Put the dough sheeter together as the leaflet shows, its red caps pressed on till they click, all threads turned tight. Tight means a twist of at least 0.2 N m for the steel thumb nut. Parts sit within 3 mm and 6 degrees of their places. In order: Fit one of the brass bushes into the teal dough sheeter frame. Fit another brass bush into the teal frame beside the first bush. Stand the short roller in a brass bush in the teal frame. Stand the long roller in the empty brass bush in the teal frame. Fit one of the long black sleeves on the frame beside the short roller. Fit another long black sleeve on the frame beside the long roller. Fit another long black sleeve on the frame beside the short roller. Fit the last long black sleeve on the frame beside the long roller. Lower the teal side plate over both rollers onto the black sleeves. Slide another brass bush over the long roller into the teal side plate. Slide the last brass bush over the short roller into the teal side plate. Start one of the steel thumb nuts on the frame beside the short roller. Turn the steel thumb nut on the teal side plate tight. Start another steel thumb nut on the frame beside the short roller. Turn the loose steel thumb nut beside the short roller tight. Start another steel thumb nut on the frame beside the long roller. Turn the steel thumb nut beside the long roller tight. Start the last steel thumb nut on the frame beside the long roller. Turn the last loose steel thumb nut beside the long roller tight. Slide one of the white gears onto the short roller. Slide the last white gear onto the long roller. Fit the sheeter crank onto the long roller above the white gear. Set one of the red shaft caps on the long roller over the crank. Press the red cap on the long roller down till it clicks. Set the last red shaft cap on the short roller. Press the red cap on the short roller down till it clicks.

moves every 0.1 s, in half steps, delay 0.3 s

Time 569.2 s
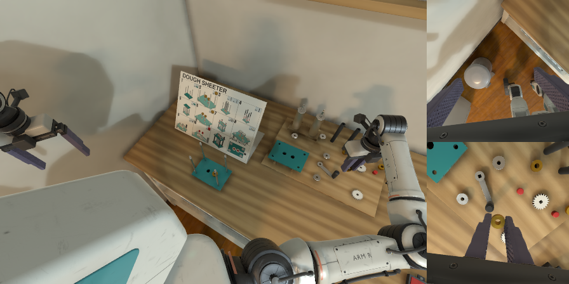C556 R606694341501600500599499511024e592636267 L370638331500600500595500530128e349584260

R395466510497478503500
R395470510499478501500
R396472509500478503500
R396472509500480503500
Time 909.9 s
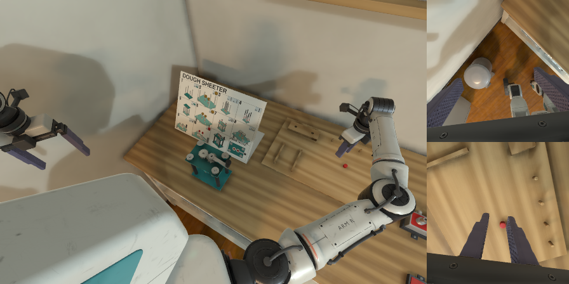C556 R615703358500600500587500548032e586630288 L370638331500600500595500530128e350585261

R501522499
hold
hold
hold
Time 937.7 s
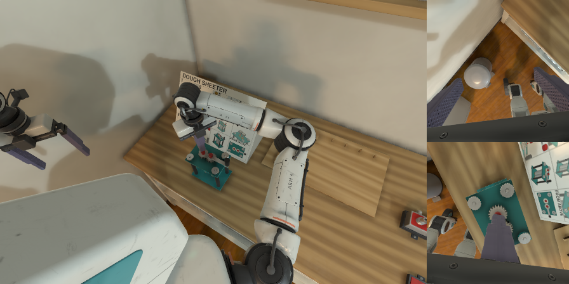C556 R473670355500600500588500547000e541621330 L370638331500600500595500530128e350586261

R505442490500500500540e503454489
R514430476500500500540e512442481
R524422461500500500540e524432470
R532426449500500500528e534438463
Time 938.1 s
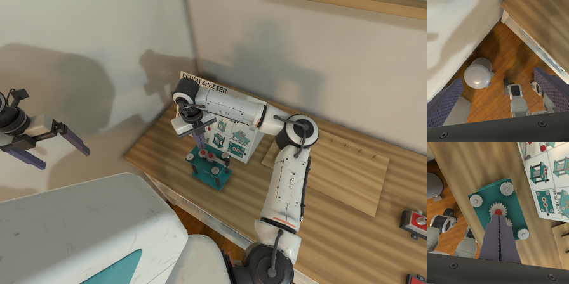C556 R473664354500600500588500547012e541615329 L370638331500600500595500530128e349586261

R538436440e540448458
R542450431e544466459
R544462427e545486466
R539482436e541498473
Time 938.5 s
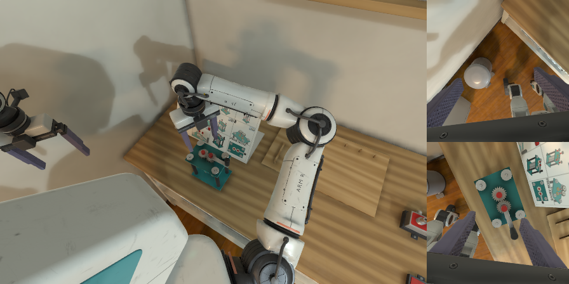C556 R479646345500600501588500547080e549599320 L370638331500600500595500530128e350586261

R532500449
R518514470
R509518486
R503512494
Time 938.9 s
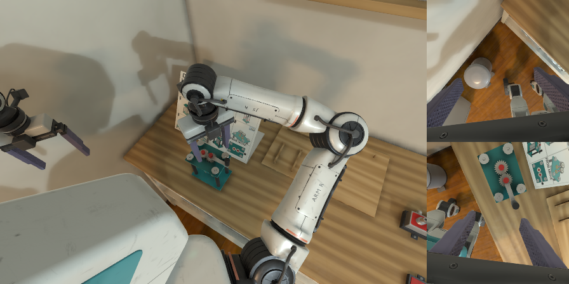C556 R487639331500600501588500547080e556597315 L370638331500600500595500530128e350586261

R500504500
hold
hold
hold
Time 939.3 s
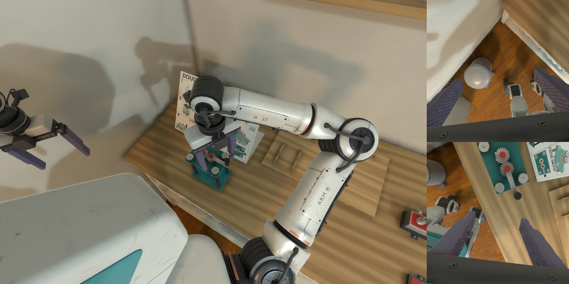C556 R490642327500600500588500547080e560599313 L370638331500600500595500530128e349586261

hold
hold
hold
hold
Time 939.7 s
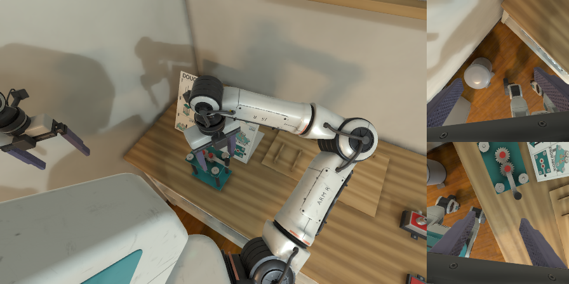C556 R490642327500600500588500547080e560599313 L370638331500600500595500530128e349586261

hold
hold
hold
hold
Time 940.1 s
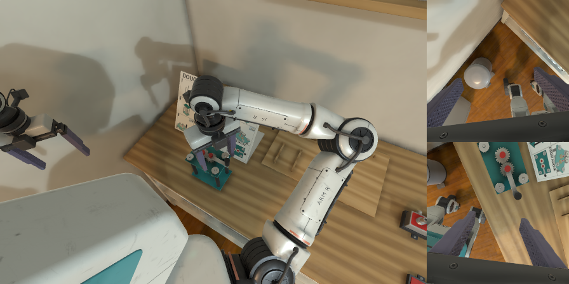C556 R490642327500600500588500547080e560599313 L370638331500600500595500530128e349586261

hold
hold
hold
hold
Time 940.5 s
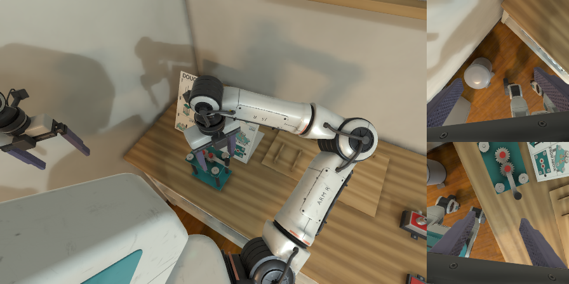C556 R490642327500600500588500547080e560599313 L370638331500600500595500530128e349586261

done
